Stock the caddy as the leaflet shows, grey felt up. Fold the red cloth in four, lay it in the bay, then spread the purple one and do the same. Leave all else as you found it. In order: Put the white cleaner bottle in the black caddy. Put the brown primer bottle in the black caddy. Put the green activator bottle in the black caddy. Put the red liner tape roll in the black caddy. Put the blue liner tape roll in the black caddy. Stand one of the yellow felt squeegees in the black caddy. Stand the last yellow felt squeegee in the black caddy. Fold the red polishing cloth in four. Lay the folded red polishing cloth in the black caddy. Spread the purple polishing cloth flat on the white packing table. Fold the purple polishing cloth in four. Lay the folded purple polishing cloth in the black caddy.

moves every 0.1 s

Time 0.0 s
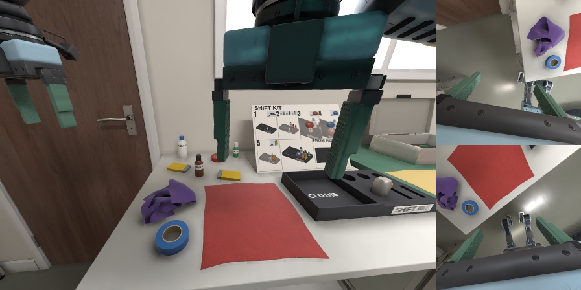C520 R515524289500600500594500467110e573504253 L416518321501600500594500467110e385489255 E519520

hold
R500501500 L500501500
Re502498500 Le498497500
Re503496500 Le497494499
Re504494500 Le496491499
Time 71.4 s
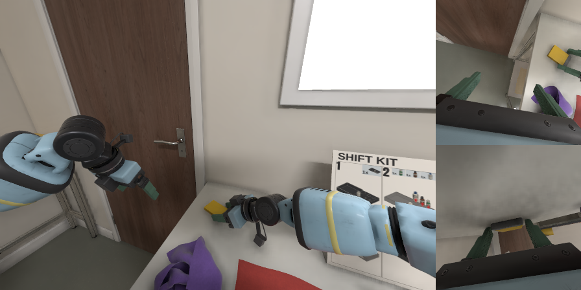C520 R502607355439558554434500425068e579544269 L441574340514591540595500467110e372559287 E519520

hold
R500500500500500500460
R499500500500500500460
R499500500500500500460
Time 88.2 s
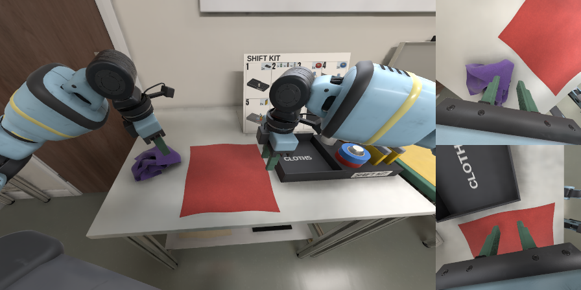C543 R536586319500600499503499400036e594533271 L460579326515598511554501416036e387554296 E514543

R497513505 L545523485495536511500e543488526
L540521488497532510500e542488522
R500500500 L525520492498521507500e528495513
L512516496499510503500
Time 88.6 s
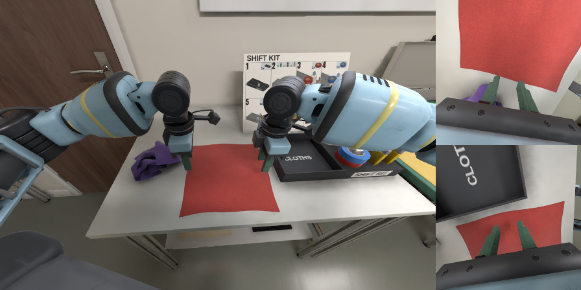C543 R534591321500600500502500400036e593535271 L478588321501600501507501400036e403550305 E514543

L504509499500504501500
L501503500500501500500
hold
hold
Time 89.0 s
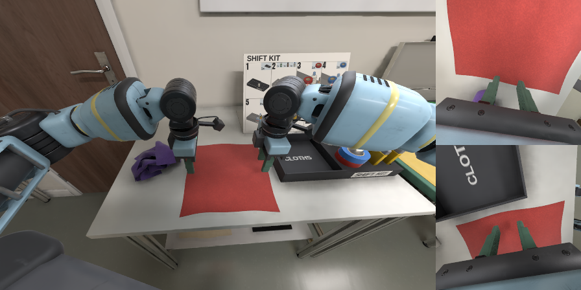C543 R534591321500600500502500400036e593535271 L479592320500600500502500400036e405551306 E514543

R499507500 L500508498
R499515500 L501515496
R499517500 L501516496
R499513500 L501513498
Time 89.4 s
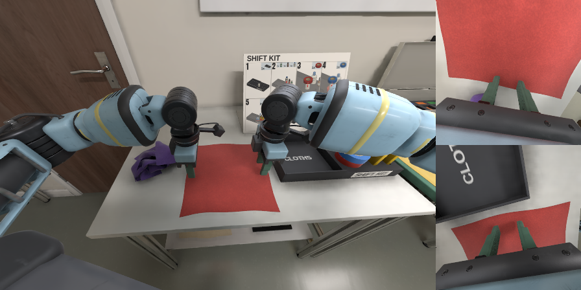C543 R534596321500600500502500400036e593537272 L480597319500600500502500400036e404553305 E514543

R499511500 L500511499
R500509500 L500509499
R500506501 L500507500
hold
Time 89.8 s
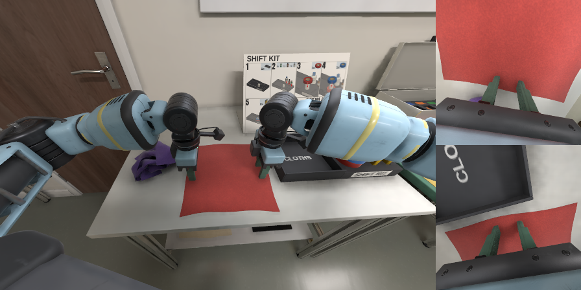C543 R534600321500600500502500400036e593540272 L480599319500600500502500400036e404555306 E514543

hold
R500502500500500500490 L500507500500500500490
R500502500500500500490 L500507500500500500490
R500502501500500500490 L500507500500500500490
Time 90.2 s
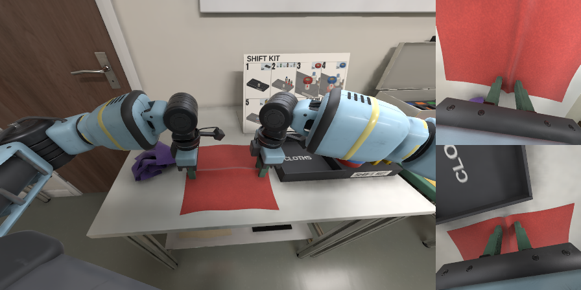C543 R533599321500600500502500400026e593540272 L480599319500600500502500400027e404555306 E514543

R500502501500500500490 L500507500500500500490
R500502501500500500490 L500507500500500500490
R500502501500501500492 L499507500500500500492
R500502501500501500495 L499507500500500500492
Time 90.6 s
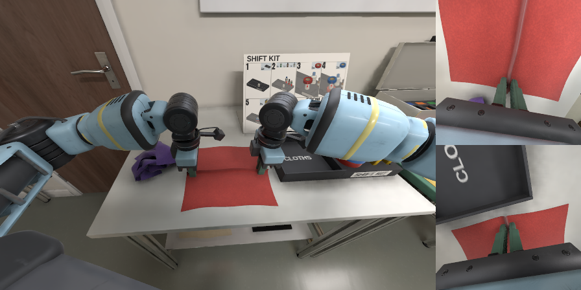C543 R533599321501600500502500400007e593540273 L480599319500600500502500400009e404555306 E514543

hold
L499507501500500500495
hold
hold
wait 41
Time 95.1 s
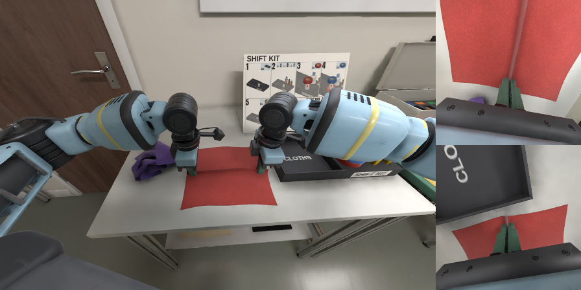C543 R533599321501600500502500400002e593540273 L480599319500600500502500400002e404555306 E514543

R500491504e497492501 L499495504
R500479508e495485501 L499483508
R500467511 L500469511
R499462511 L500461511e506473504
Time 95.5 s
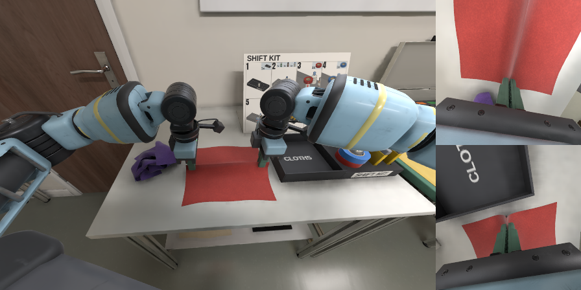C543 R533592324501600500501500400002e591535272 L480592321500600500502500400002e405551306 E514543

R499460512 L500459512e505467503
R500462512 L499459512e505465501
R499461512 L500459512e505461499
R499462512 L500461512
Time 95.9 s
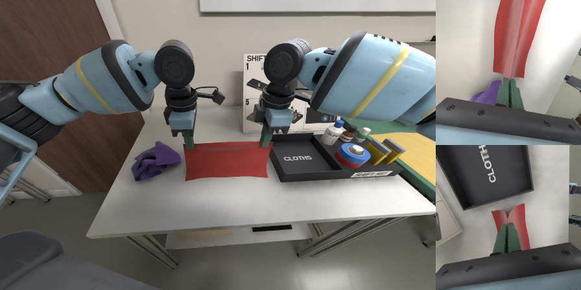C543 R533577328501600500501500400002e586527273 L480576326500600500502500400002e407536306 E514543

R500469510500499500500 L500467510e505471497
R500479506 L500477506e502475496
R500495495500500500500 L500494495e498484496
R501510483 L500510483e494496497
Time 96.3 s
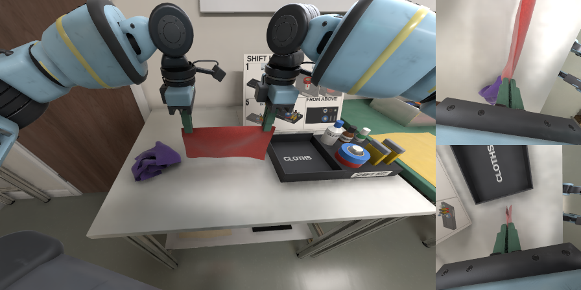C543 R533565331500600500502500400002e583522273 L480565328500600500502500400002e408527305 E514543

R502518473 L500517473e490503497
R501518467 L501518468
R501520465 L501520465
R501523466 L501524466
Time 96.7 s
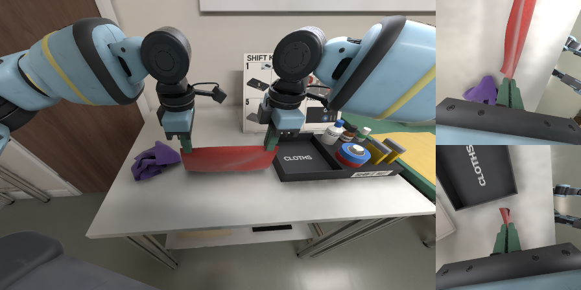C543 R533572319500600500502500400002e593526270 L480571317500600501502501400002e404528304 E514543

R501528467e520508491 L501528467
R501530468 L500529468
R501528470 L500528470
R501527472 L501528473
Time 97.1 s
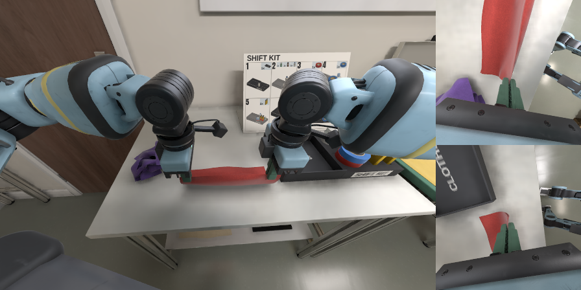C543 R534583305500600500502500400002e601530266 L480583303500600501502501400002e403533304 E514543

R501527475 L501527476
R501525479 L501524478
R500521483 L500520482
R501516487500500500527 L500516487500500500528
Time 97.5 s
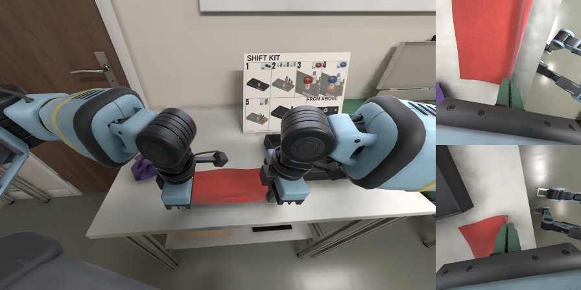C543 R534594295500600500502500400002e605535264 L480594292500600500502500400002e404539306 E514543

R500509493 L500509493
L500503498
R500500500
R500499499 L500500500
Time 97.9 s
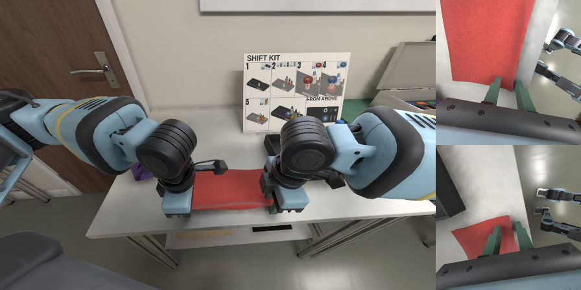C543 R534598292500600500502500400029e605537264 L480597290500600500502500400030e405540306 E514543

R500495497 L500495497
R500489495 L500489494
R500486496 L500486495
R500486498500499500526 L501485499500501500526
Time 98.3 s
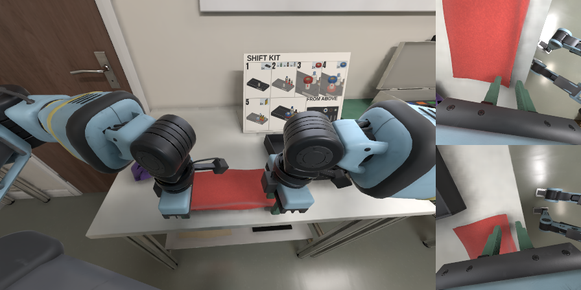C543 R534594291500600500502500400029e606535264 L480593288500600500502500400030e405538306 E514543

R498486499499496500500 L503485506499504499500
R494487500500490499500 L505486515499510498500
R487493501500479499500e488493508 L509489530499521496500
R482499501500469499500e483495511 L515492543498531494500
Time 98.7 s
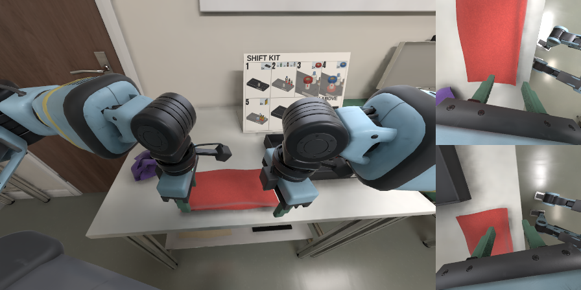C543 R532589291501600500513500401055e603532265 L482588293502600499491500400056e404537306 E514543

R479501501500464498500 L520496543497536493500
R478502501501463498500 L523499536496537492500
R478502501501463499500 L527501525496538492500
R478501501501462499500 L529503516495538493500
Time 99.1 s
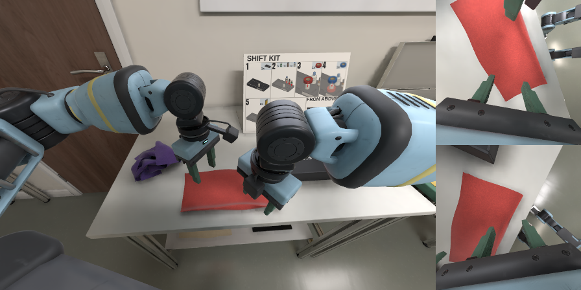C543 R522590291503600502567500426055e595533270 L492586311512599489436499423056e410542308 E514543

R478501501501462499500 L528505509494538495500e531508508
R478501502501463499500 L524505506493538495500e533506507
R478501501501464500500e483499507 L520503504493536496500
R480501501501466500500 L516502503493533497500
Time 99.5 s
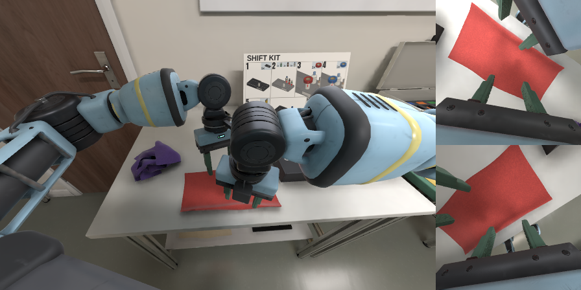C543 R512590292502600505596500473055e587533274 L503588314508596473405499469056e424545311 E514543

R485501501502473500500 L512501502495527498500
R489501501501482500500 L508502501496519499500
R494500500500491500500 L504501501498510499500
hold
